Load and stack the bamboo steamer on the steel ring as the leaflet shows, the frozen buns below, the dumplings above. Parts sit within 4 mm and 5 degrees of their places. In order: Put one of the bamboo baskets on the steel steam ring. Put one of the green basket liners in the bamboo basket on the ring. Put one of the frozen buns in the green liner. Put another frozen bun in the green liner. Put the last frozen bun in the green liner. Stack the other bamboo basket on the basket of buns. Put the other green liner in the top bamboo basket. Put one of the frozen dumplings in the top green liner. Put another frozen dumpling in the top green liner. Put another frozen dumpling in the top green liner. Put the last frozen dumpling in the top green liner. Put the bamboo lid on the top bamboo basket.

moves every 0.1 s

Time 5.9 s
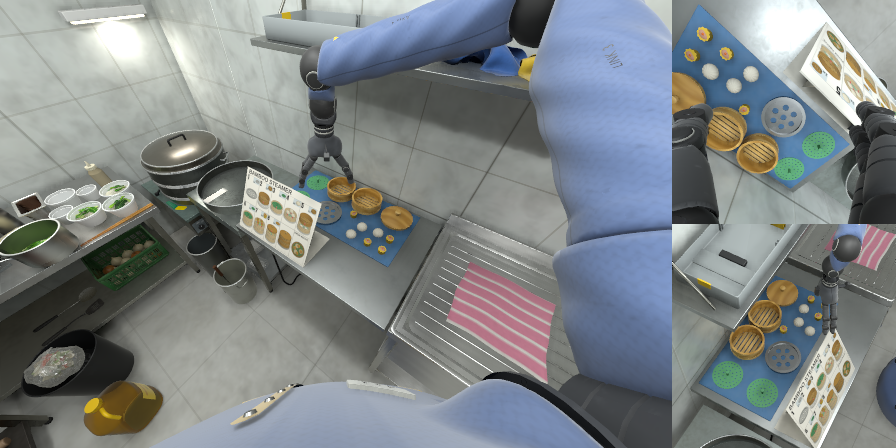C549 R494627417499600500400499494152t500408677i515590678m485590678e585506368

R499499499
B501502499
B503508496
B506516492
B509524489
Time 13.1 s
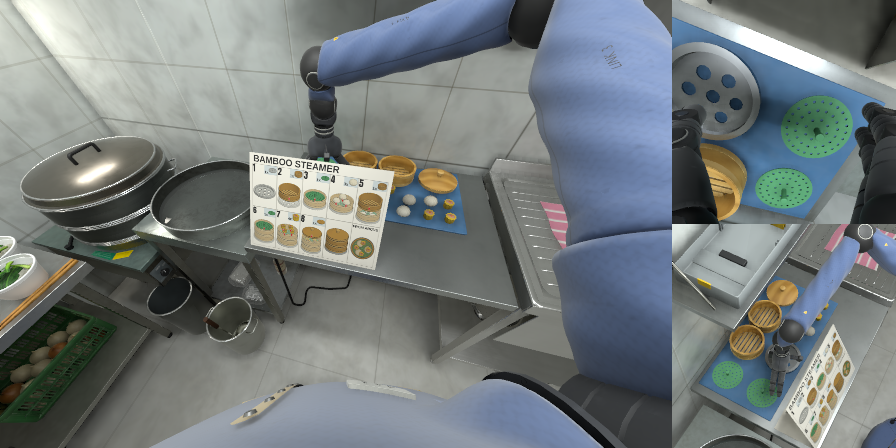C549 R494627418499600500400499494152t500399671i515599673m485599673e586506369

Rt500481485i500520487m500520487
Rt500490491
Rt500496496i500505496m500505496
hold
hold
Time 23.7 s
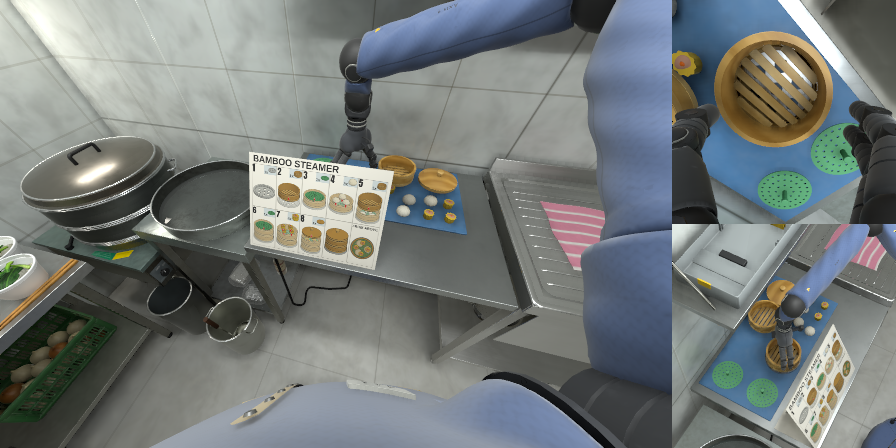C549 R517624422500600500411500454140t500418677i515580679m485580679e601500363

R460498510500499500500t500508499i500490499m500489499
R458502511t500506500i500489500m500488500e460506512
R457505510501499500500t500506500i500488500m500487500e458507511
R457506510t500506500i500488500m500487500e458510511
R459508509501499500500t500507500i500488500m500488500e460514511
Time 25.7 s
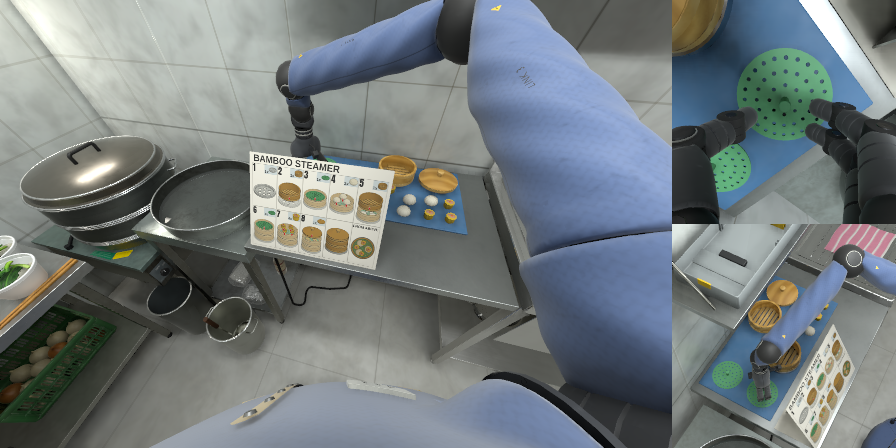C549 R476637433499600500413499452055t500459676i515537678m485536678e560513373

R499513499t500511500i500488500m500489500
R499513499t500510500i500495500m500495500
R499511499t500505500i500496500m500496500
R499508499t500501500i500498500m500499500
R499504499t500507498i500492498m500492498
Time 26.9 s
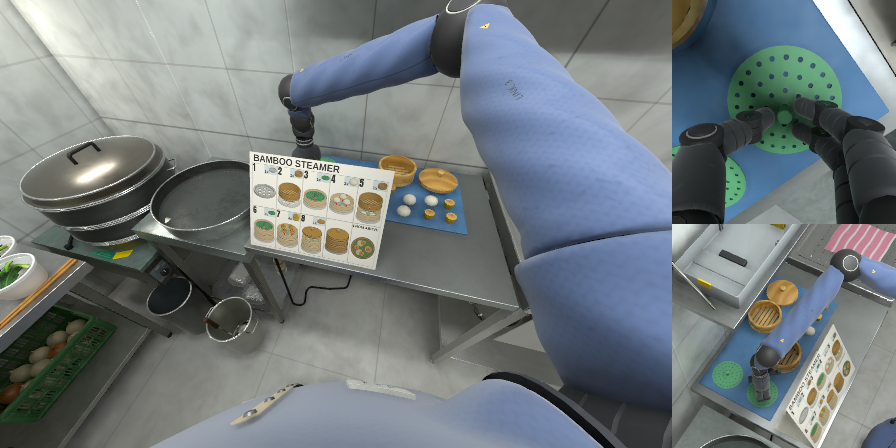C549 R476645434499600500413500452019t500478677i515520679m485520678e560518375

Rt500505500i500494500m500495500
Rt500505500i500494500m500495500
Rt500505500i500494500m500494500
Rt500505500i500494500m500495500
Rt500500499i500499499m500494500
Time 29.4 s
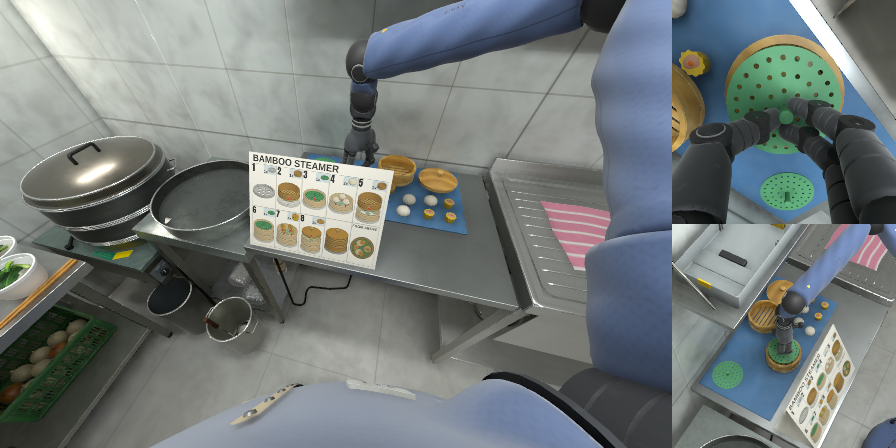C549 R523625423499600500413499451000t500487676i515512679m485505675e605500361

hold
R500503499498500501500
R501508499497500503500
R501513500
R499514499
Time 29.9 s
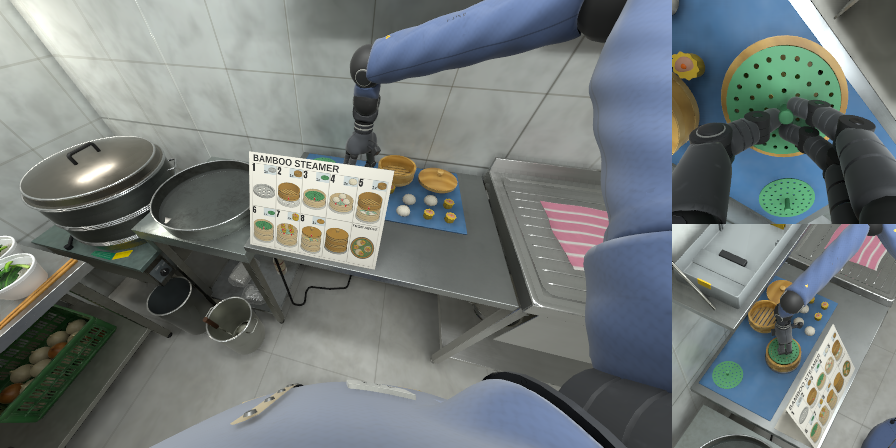C549 R523629423497600498413496452000t500487676i515512679m485505675e607504362

R498517498
R499519498
R500518499
R499515499e499510504
R498510499e498507503
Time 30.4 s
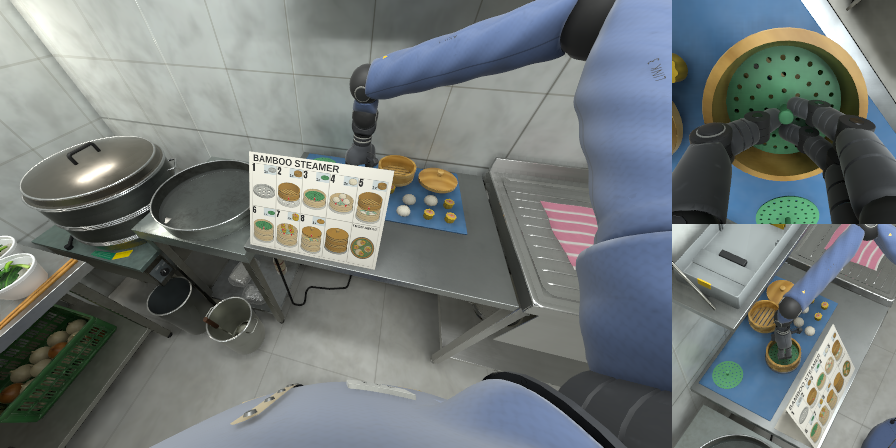C549 R523639422497600497413496452000t500487676i515512679m485505675e606510364

R498506498t500505498i500490496e500506502
Re499505502
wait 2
R499499499t500504498i500492497
Rt500501499i500497499
Rt500499500i500501500m500501500
Rt500498500i500502500m500503500
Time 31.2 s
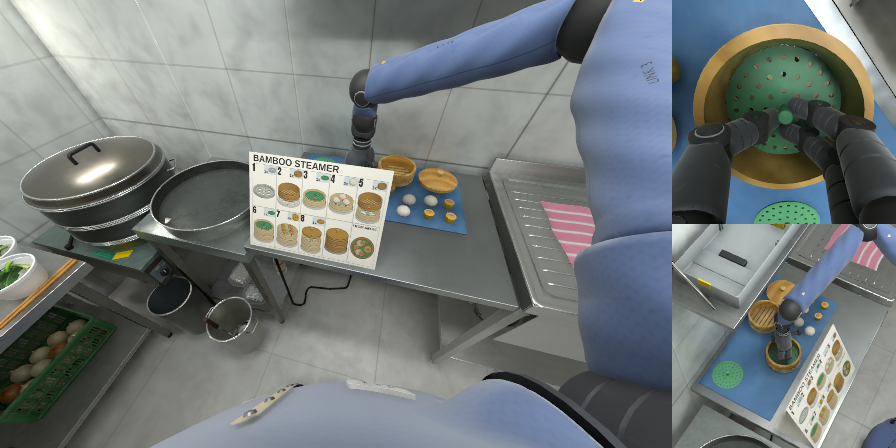C549 R523641422497600498413496452001t500486676i515513679m485505675e606511365

Rt500497500i500504500m500504500
Rt500496500i500505500m500505500
Rt500488501i500511500m500513502
Rt500487500i500508499m500513502
Rt500487501m500511502
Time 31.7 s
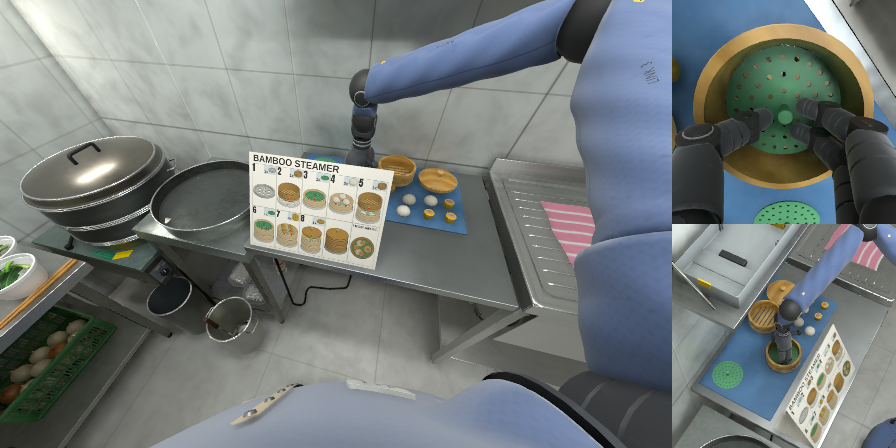C549 R523641422497600498413496452021t500476676i515522679m485517677e606511365

hold
Rt500495501
hold
Rt500498501
Rt500499501
Rt500500501
Rt500497500i500503500m500505500
R499495499t500488500i500512500m500513500
R499488499t500484500i500513500m500514500
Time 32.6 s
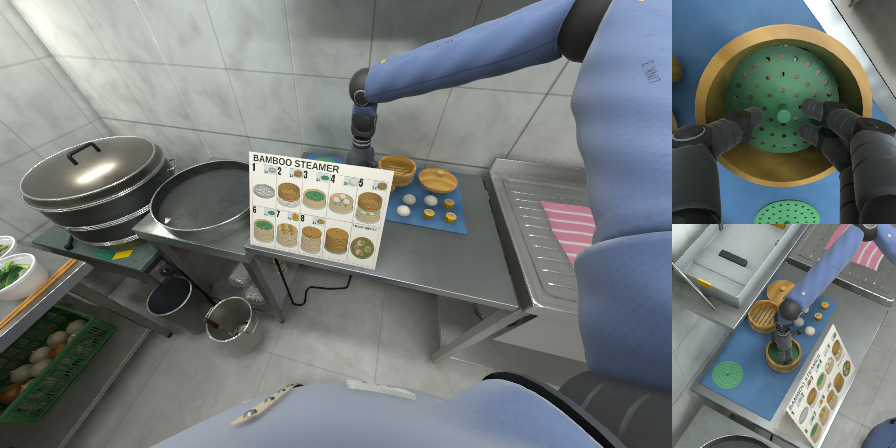C549 R523640422497600498413496452039t500466677i515528678m485528678e606510365

R499479499t500492500
R500472499t500501500
R506470495501501501500e510485491
R515470489502502501500
R528477483503503502500
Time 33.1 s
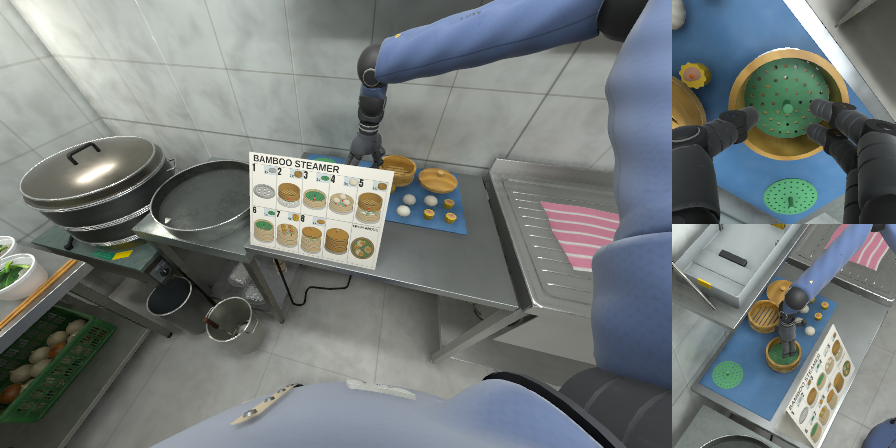C549 R528626419495600500412496453054t500461677i515537678m485538678e612503359

R538489477505503503500
R543499475506504503500e558506470
R543504474506505503500e556509468
R542507474506506504500e557514465
R541510474506505504500e556518463
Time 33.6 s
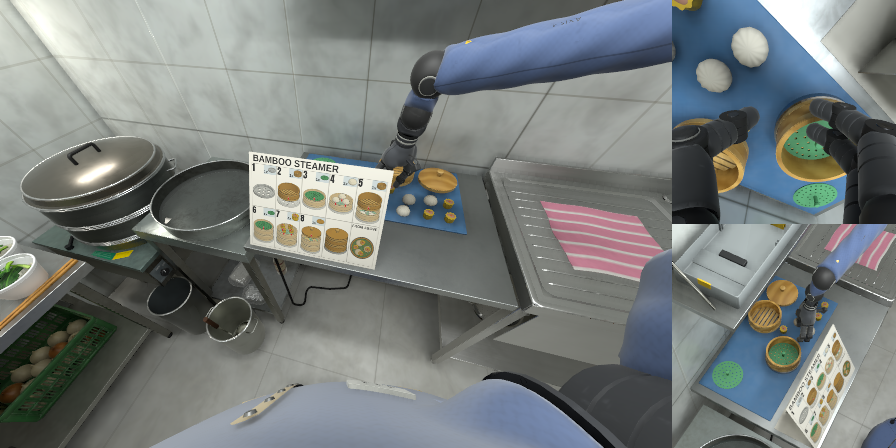C549 R549626408490599512408495460054t500461677i515537678m485538678e643505342

R540513476506505504500e553521462
R536515478505504503500e546523465
R528516482504503502500e534521473
R517516489502502501500e524522483
R507511495501501501500e513519492
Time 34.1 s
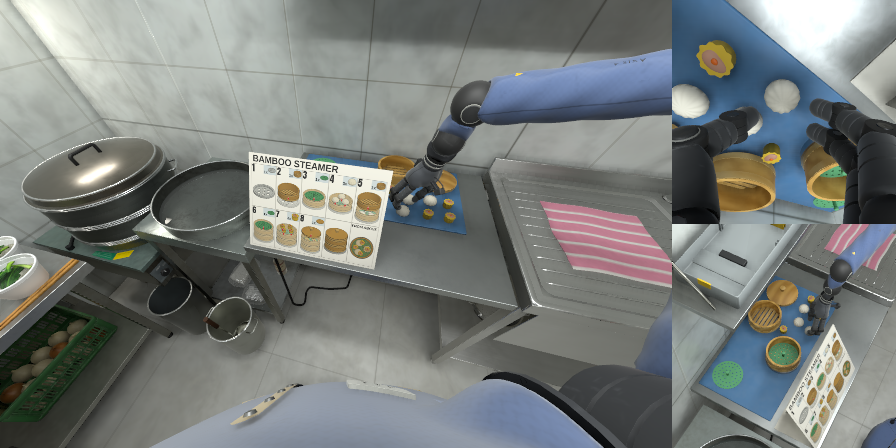C549 R565635399485597521406493466054t500461677i515537678m485538678e663515327

Re506511497
hold
hold
R499500498
R499506499
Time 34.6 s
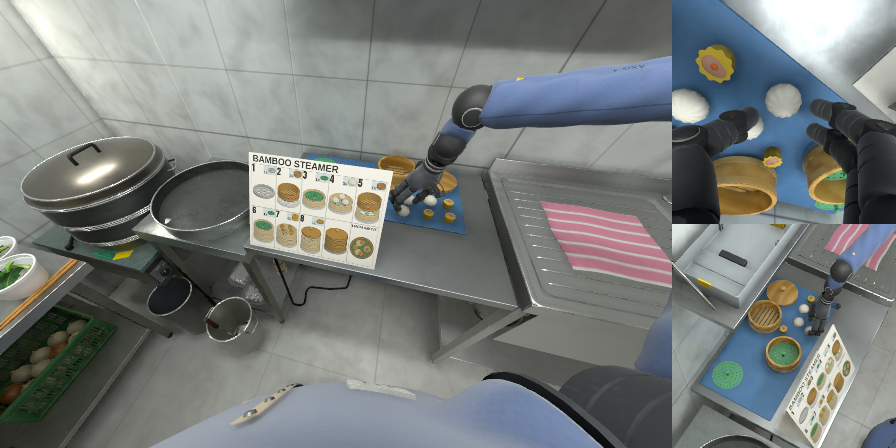C549 R566637398485597521406493466054t500461677i515537678m485538678e665518326

R499512500
R499516499
R499516499
R499512499
R499507499e502512501
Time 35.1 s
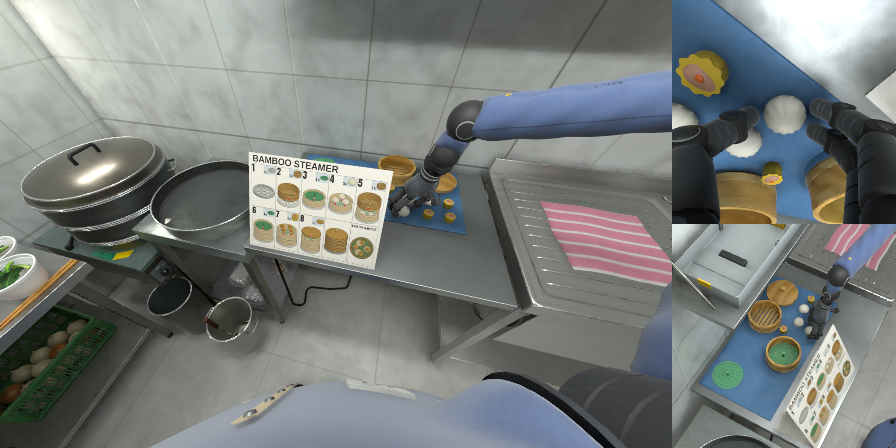C549 R566645399485597521406493466054t500461677i515537678m485538678e664522328

R499502498e503510499
hold
R499500499
hold
Rt500504500i500496500m500496500
Rt500505500i500495500m500495500
Ri500495500
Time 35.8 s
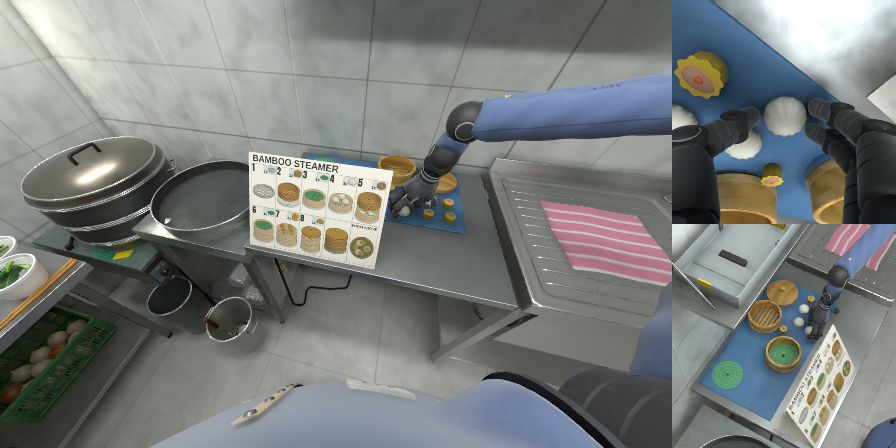C549 R566645399486597521406493466050t500462677i515535678m485535678e665524329

Rt500505500i500495500m500495500
Rt500505500i500495500m500495500
Rt500506500i500495500
Ri500495500m500496500
Rt500501499i500501500m500495500
Rt500502499i500499500m500501500
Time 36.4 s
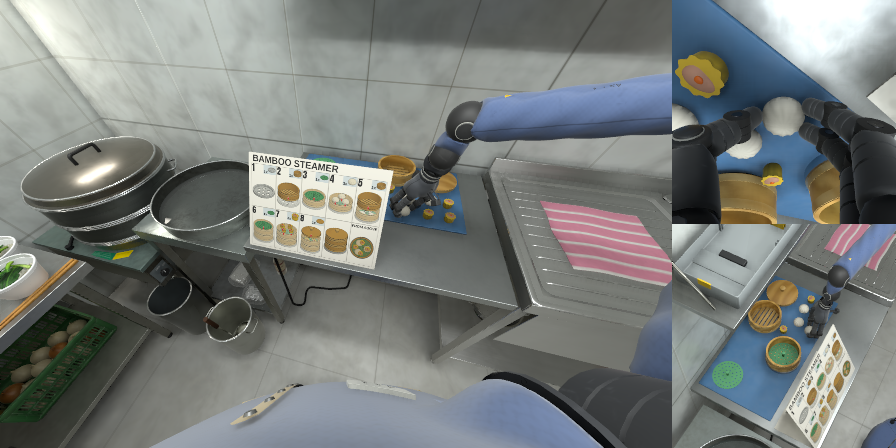C549 R566645399486597521406494466042t500464677i515529678m485528678e665524329

Rt500507498i500496499m500498499
Rt500512497i500492498m500495498
Rt500515497i500491498m500491498
R499498499
R499491499t500513497i500491497
R498481499500498500500t500510497i500491497m500493498
R492469502500491501500t500508498i500493498m500494498
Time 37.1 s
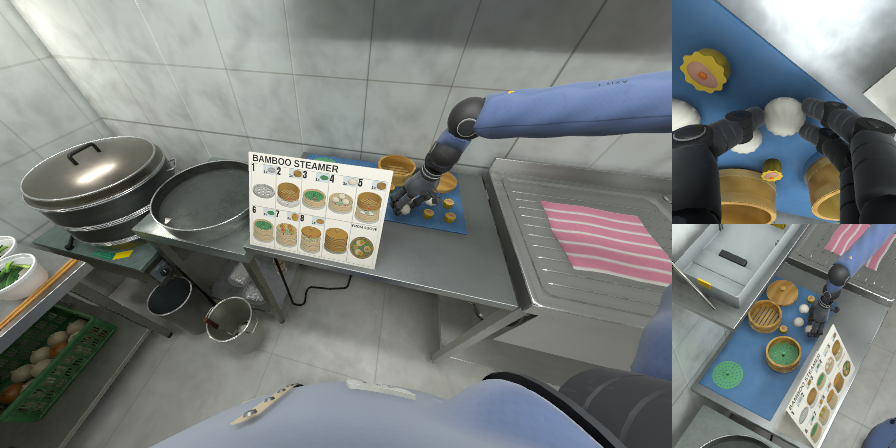C549 R566642398485597521407493465039t500467677i515528678m485528678e665522327

R485461507500484501500
R476462512501478501500t500509498i500492498m500493498e491483505
R467469516502475502500t500511497i500491498m500492498e484483512
R463478518502474503500t500512497i500490498m500491498
R462485518503473504500
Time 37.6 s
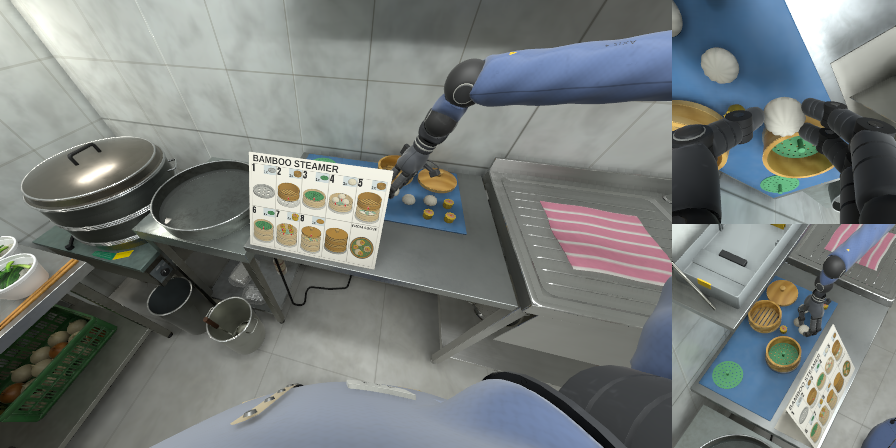C549 R552625406474596515429492430039t500467677i515528678m485528678e658514332

R464490518504473504500i500490497
R462493518505473505500e480499519
R460496519506474505500e479501520
R459499519507475505500e477503521
R459502519507477505500e476506522
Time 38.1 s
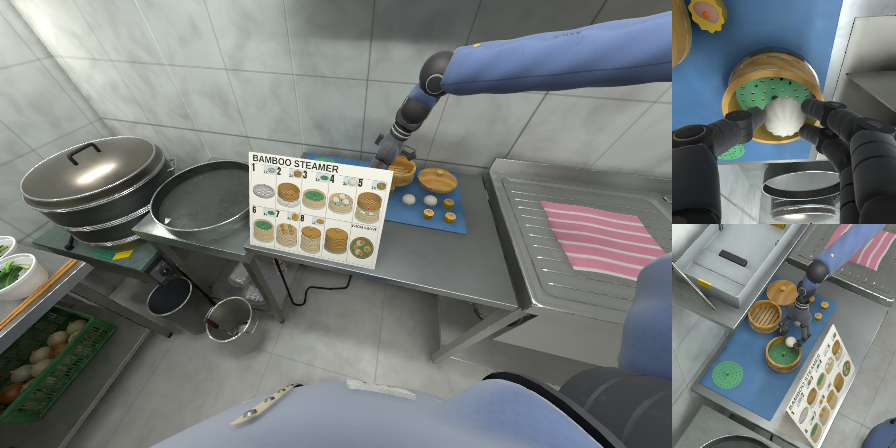C549 R531622416462592507472496404039t500467677i515528678m485528678e646513343

R461504518506481505500e477508521
R470506514505487504500e482508516
R480507509503492503500
R490504503502497502500
Rt500510498i500492498m500493498
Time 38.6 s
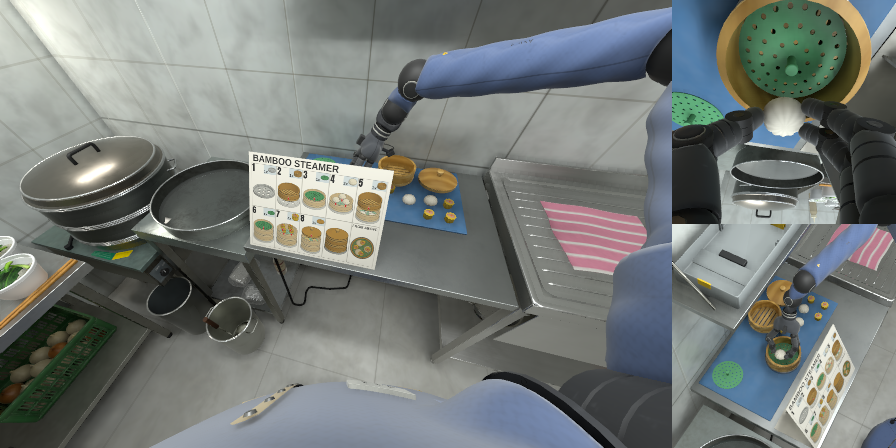C549 R517625423455589504495502400039t500467677i515528678m485528678e636515351

Rt500508498i500493498m500494498
hold
R499500499
R499506499
R500512499501500500500
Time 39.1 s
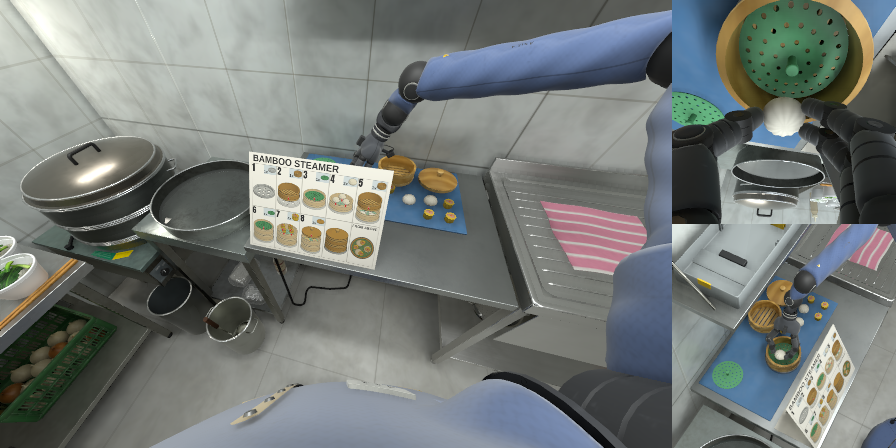C549 R517627423455589505494503400039t500466677i515528678m485528678e637516351

R500518499
R500521499
R499519499
R498515499
R498510499
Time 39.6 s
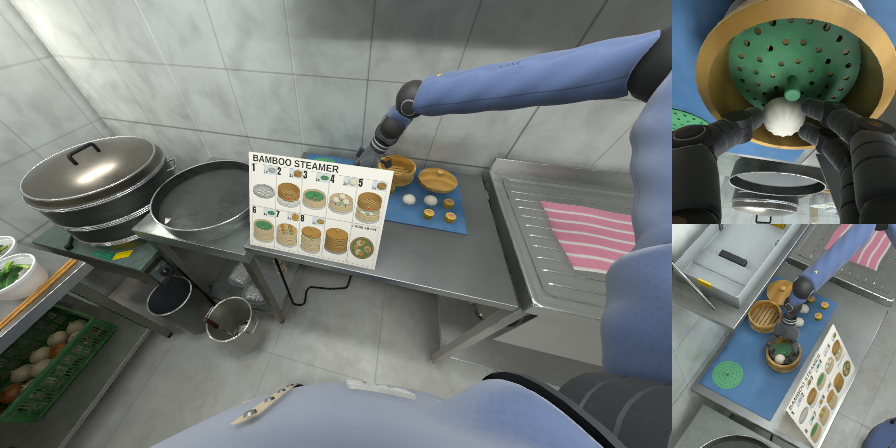C549 R517637423455589505495503400039t500466677i515528678m485528678e636522353

R498505499
R499502498
hold
hold
Rt500510497
R499500499500499500500t500508498i500494499m500495499
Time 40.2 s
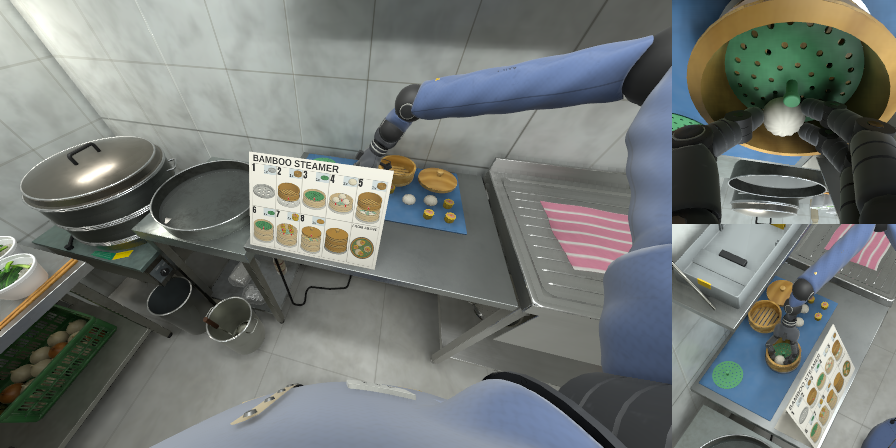C549 R517639423455589505494503400039t500466677i515528678m485528677e636523354

Rt500503500i500498500m500498500
Rt500499500i500501500m500501500
Rt500498500i500502500m500502500
Ri500503500m500502500
Rm500502500
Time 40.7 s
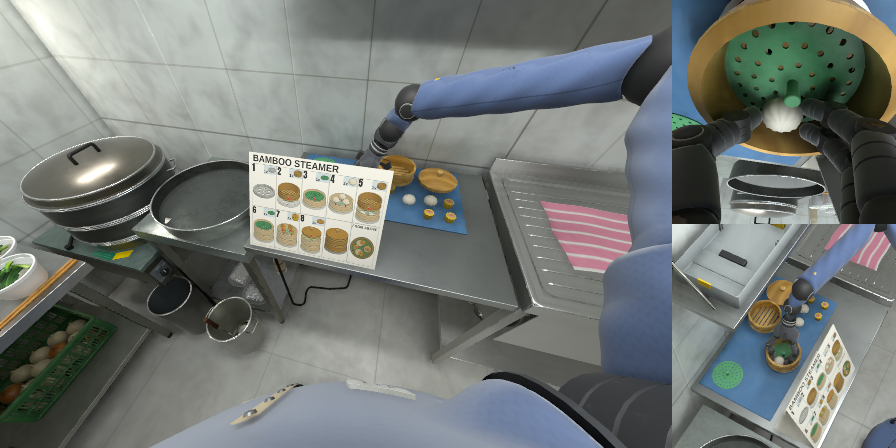C549 R517639423455589505495503400042t500464677i515528677m485529678e636523354

Rt500501500
R499498499
R499497499i500503501
Ri500503501
Ri500503500m500502500
Ri500502500
Rm500502500
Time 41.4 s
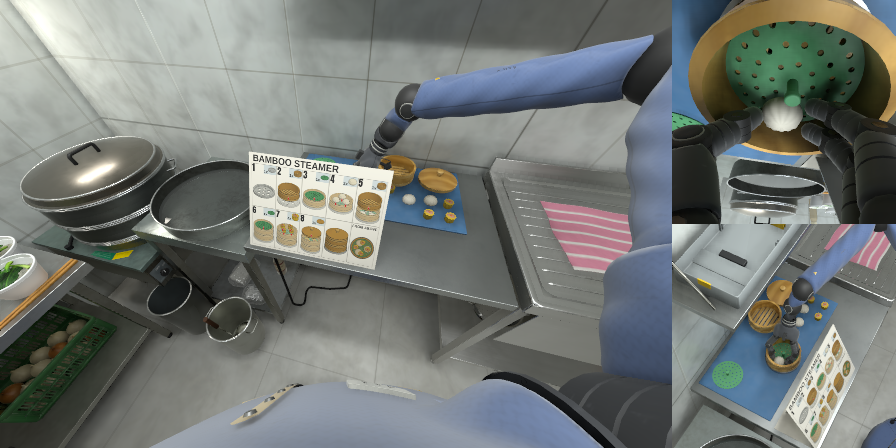C549 R517638423455589505495503400045t500465677i515533678m485532678e636523354

hold
hold
R501491499e501495498
R502483498e502490496
R503478497501498498500
R502479496502494495500
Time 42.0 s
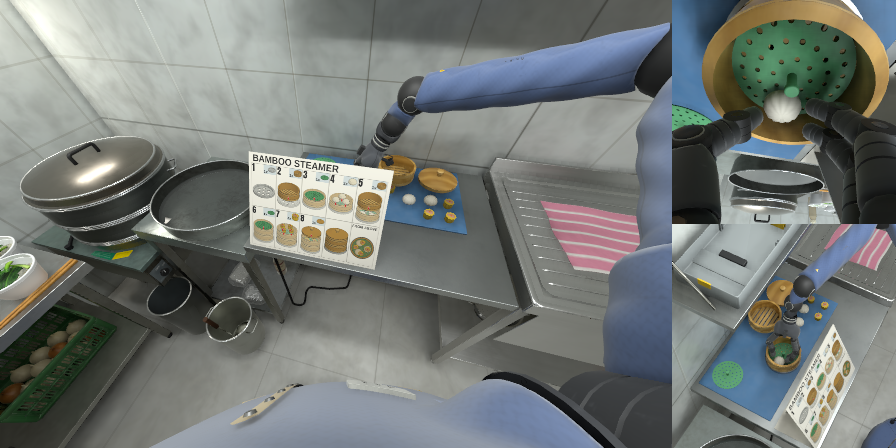C549 R518633422455589505496504400045t500465677i515533678m485533678e636519352

R500485496503487489500
R497494496503481485500
R496497497502477483500
R497498496501477483500e444468516
R497497495500477483500e445477516
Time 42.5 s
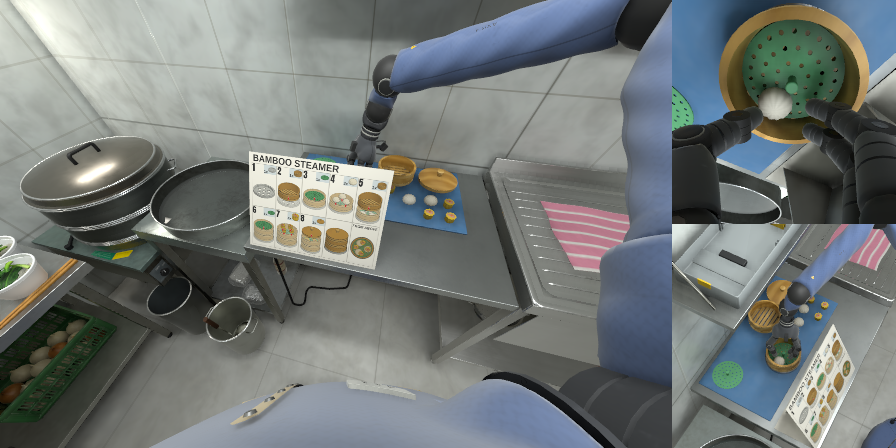C549 R518630420478598498532505405045t500465677i515533678m485533678e616503358

R497497495499477483500e448489517
R497499495498478485500
R497500496497480486500e450494513
R498499496497485489500e462503512
R497499496497489492500e473505509
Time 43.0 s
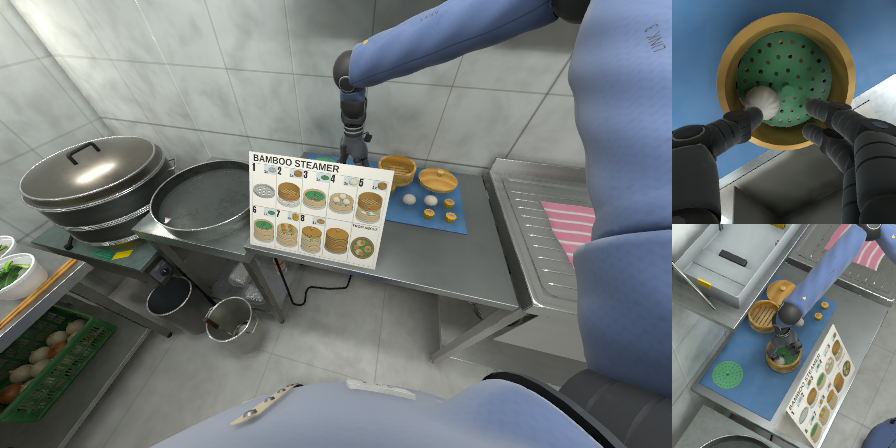C549 R518630419503600492562492422045t500465677i515533678m485533678e593498364

hold
hold
R500499499500500499500
R499499499
R498500499
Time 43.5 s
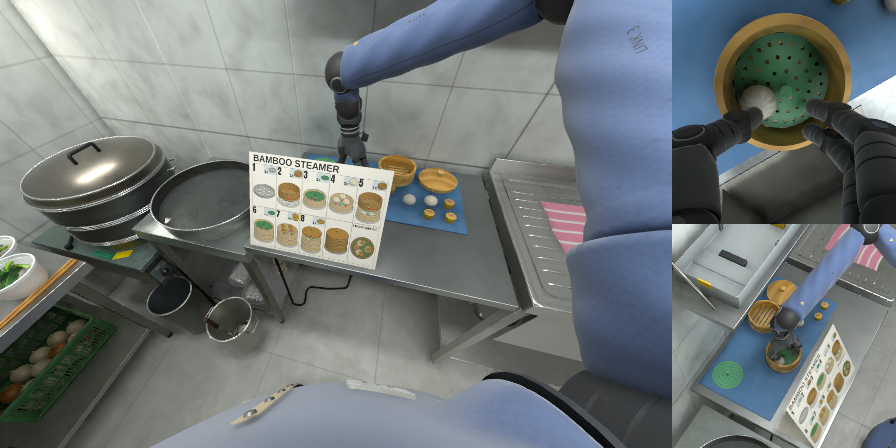C549 R518630418509599490567487427045t500465677i515533678m485533678e589498365

R497505498
R497509498501499500500
R498508498
R499504499
hold
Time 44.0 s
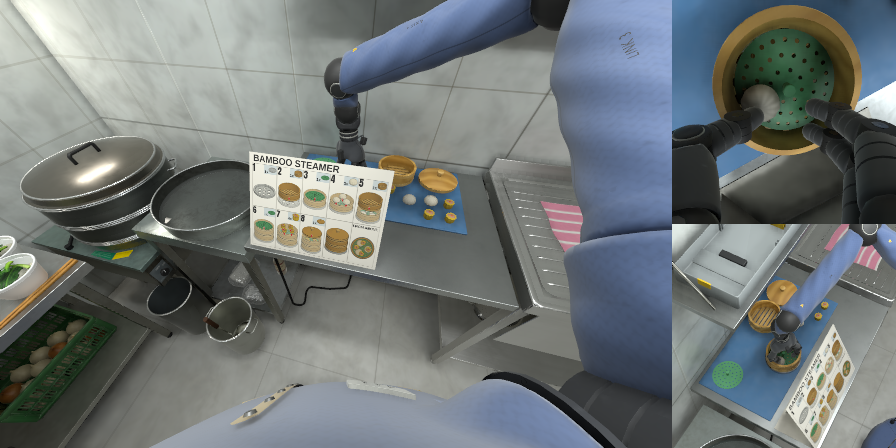C549 R518633418509599491568488428044t500466676i515533678m485533678e589500366

R500502499t500499500
hold
R501502498
Rt500497501
R502501498
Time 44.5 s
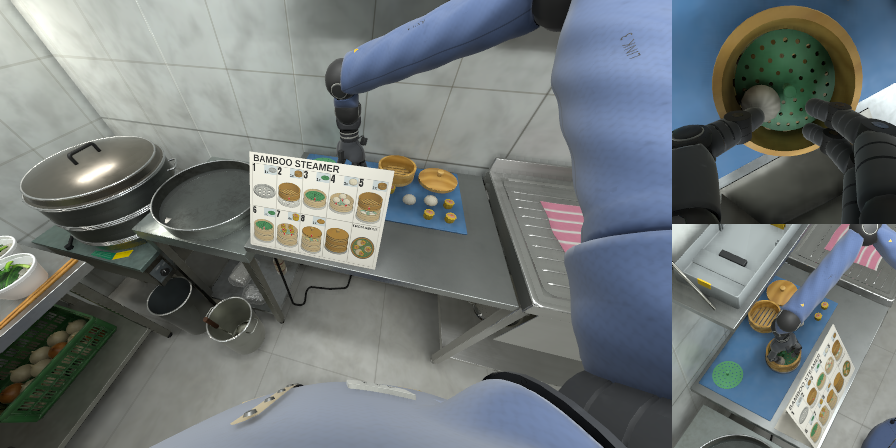C549 R518633418508599492568488427044t500467676i515533678m485533678e590500366

hold
hold
R500498498t500497501
R500493498
R499486499499500499500
R498481499t500501500
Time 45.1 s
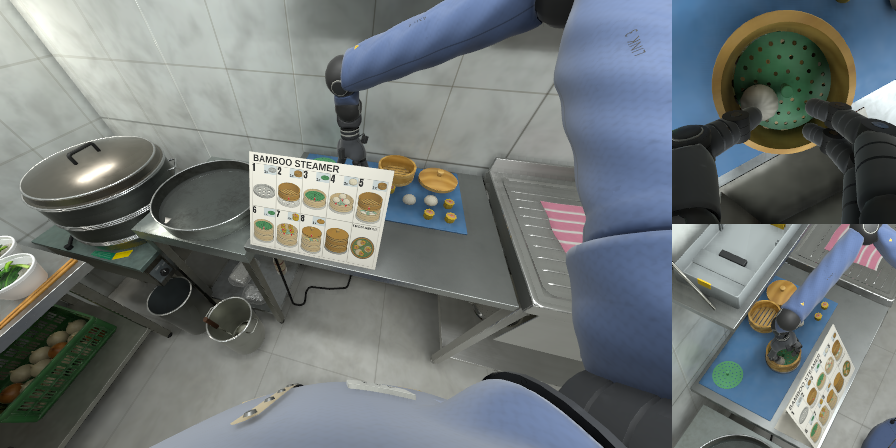C549 R518631418509599491568487428047t500464677i515533678m485533678e590499365

R498486498
hold
R500498499
hold
R500498499t500496500i500505500m500504500
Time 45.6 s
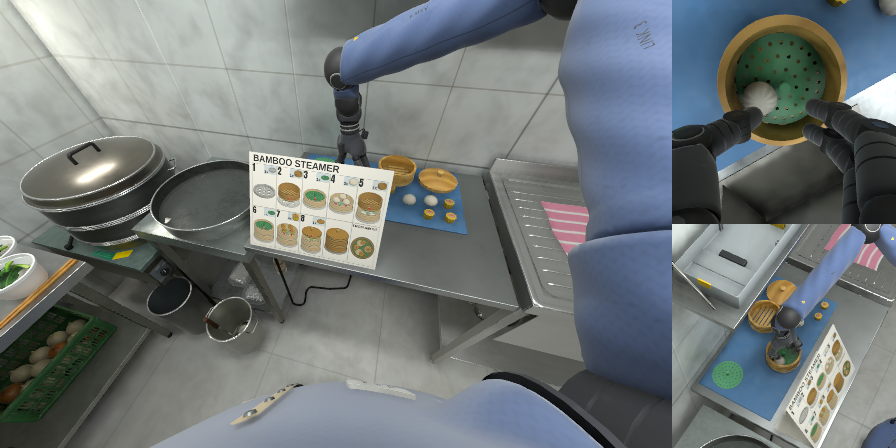C549 R518627418509599491568487428046t500465677i515533678m485533678e590497364

R506492498501501499500
R515487498501502499500m500504500
R527488497502503498500e519491491
R538493496503504497500e523493490
R545498496504505496500e528497490
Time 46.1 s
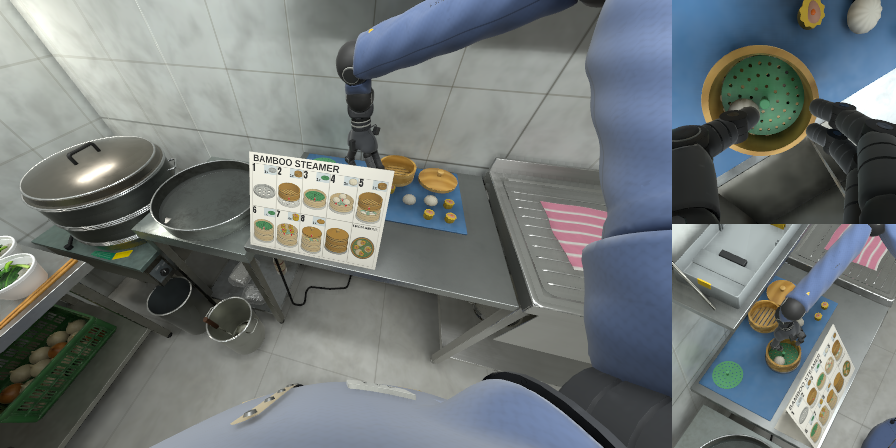C549 R528624417511599493565487425054t500461677i515537678m485537678e598493360

R547502496505506495500e529499490
R547505496506507495500e528501490
R545506496506507495500e527503490
R546509495506506495500e526505491
R544511495505505495500e525506492
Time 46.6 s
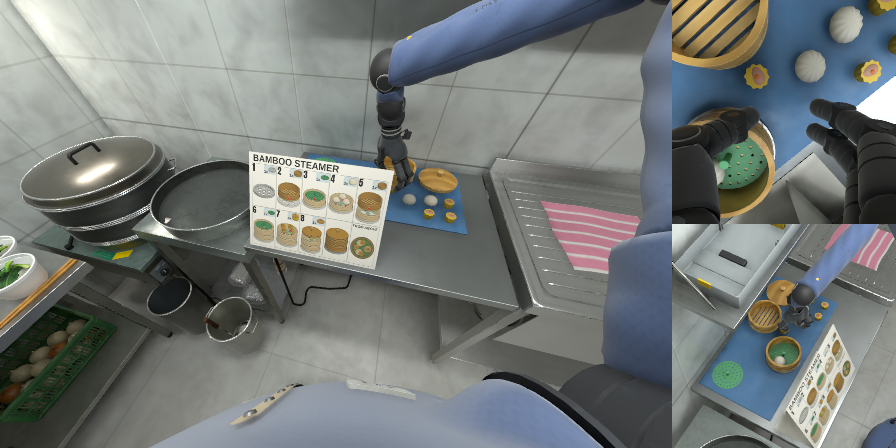C549 R554626416518598501554491417054t500461677i515538678m485538678e615492354

R541513496504505496500e524509493
R535515496504504497500e521511494
R525516497503503497500
R514513498502502498500
R505506499
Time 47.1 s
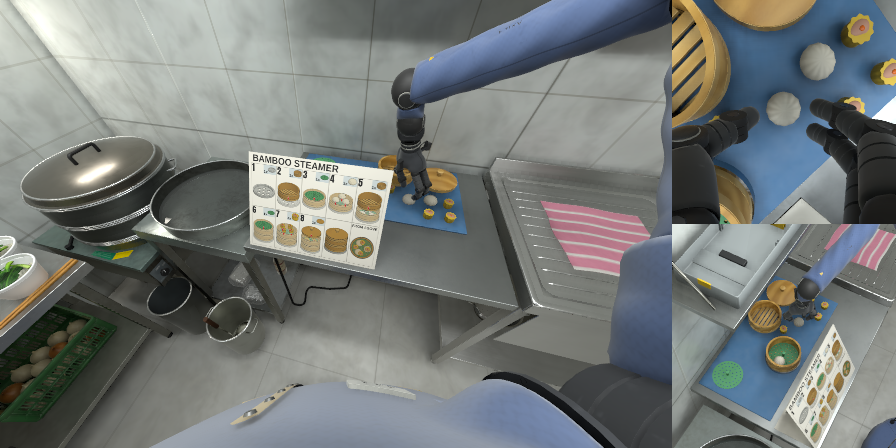C549 R573636415524597506547494412054t500461677i515538678m485538678e624497351

hold
R499498498
hold
R500500499
R499506500
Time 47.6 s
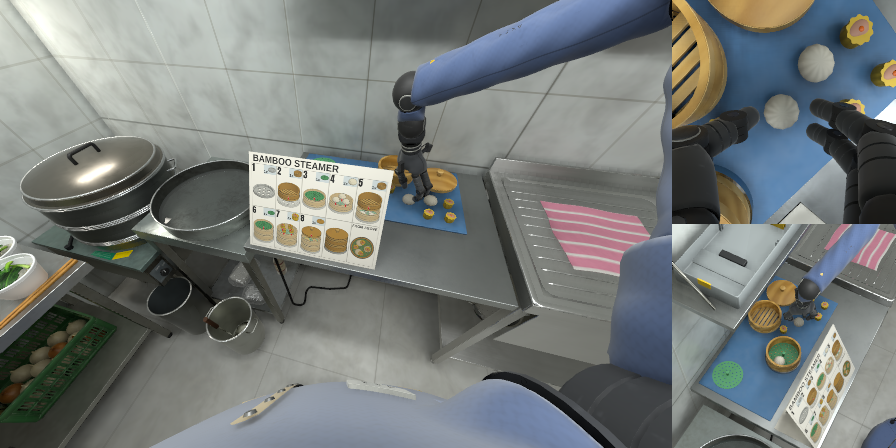C549 R573636415525597506547494412054t500461677i515538678m485538678e624497351

R499512500
R499516499
R499517499e504520507
R498512499e508522505
R499508498e508519503
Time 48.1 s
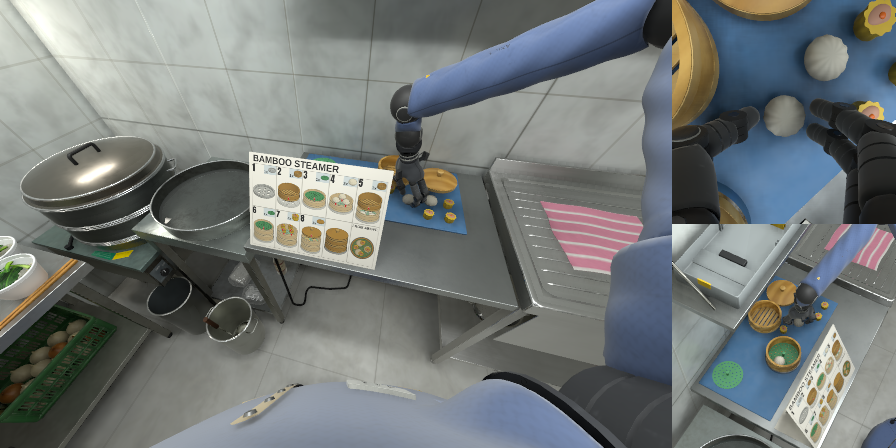C549 R573645415525597506547494412054t500461677i515538678m485538678e625505354

hold
R499500498
hold
hold
Rt500505500i500495500m500495500
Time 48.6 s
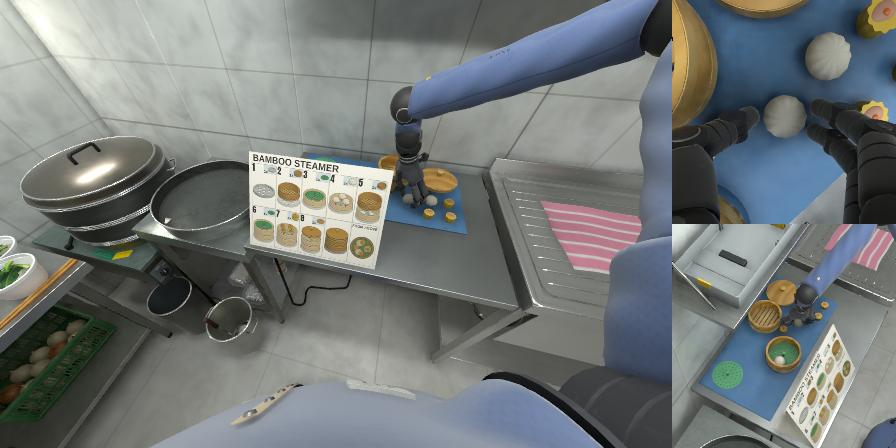C549 R573645415524597507547494412054t500461677i515537678m485538678e626506354

hold
Rt500505500i500495500m500495500
Rt500506500i500495500m500495500
Ri500495500m500495500
Rt500506499i500495500m500495500
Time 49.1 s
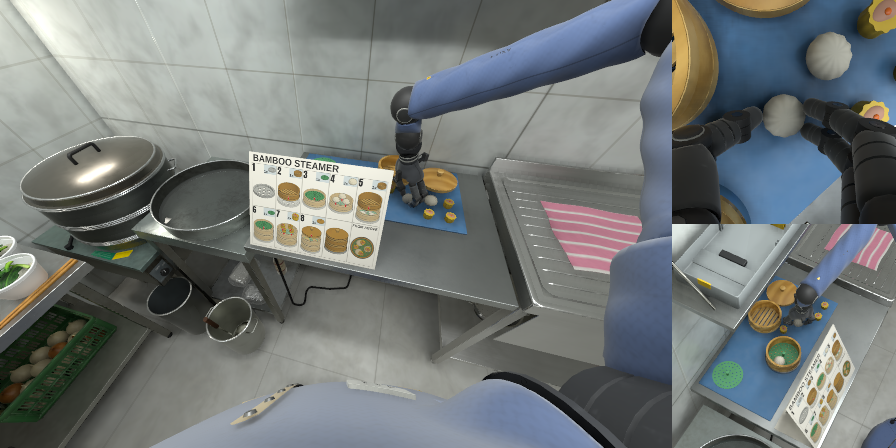C549 R573645415524597507547495412043t500464677i515530678m485531678e627506354

Rt500506499i500495500m500501500
Rt500501499i500495500m500501500
Rt500505499i500498499m500496499
Rt500510497i500495498m500492498
Rt500514496i500492497m500490497
Rm500492498
R499495498t500513497
